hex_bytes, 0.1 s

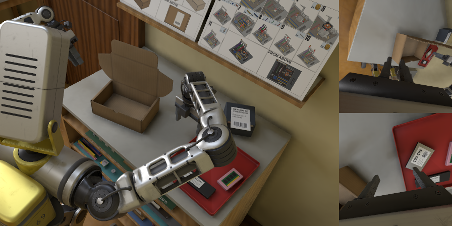R 130 826 734, 2 100 -1, 71 -2 -71, 91. L -316 760 984, 52 82 -24, 74 -57 -35, 22. Base. Camera 929, 5 72 69, 100 -7 0

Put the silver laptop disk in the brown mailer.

82A90786980C7F39D12C7800800800800800800CCC800800800
